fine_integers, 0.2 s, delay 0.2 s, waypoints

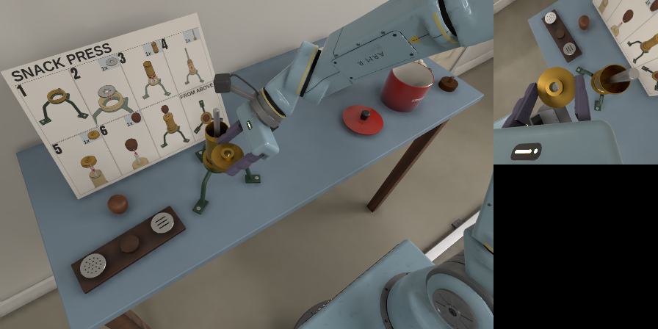R 494 173 217, 25 69 -68, 95 -32 1, 58. Camera 171 380 678, 46 -37 -81, -58 -82 5
49430,17315,21692,-20534,-14753,-9021,5814

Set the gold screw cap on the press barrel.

51547,15615,27243,-21079,-14132,-9273,5000
